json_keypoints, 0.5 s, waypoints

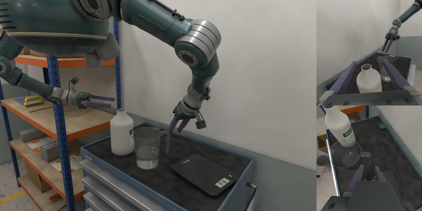R 316 -208 167, 24 52 -82, 89 -46 -4, 33. L 224 82 247, 66 -75 -12, -75 -65 -6, 80. Camera -296 -614 482, 75 60 -28, 63 -77 2
{"right": {"points": [288.0, -270.4, 265.6, 292.5, -195.5, 168.2, 340.0, -219.9, 166.3]}, "left": {"points": [145.2, 171.3, 261.6, 186.1, 49.2, 243.8, 261.5, 114.5, 249.4]}}

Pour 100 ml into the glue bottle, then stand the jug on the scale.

{"right": {"points": [287.9, -270.5, 265.8, 292.6, -195.6, 168.4, 340.1, -220.1, 166.6]}, "left": {"points": [113.7, 195.5, 249.4, 166.4, 80.7, 218.9, 233.5, 154.8, 219.6]}}
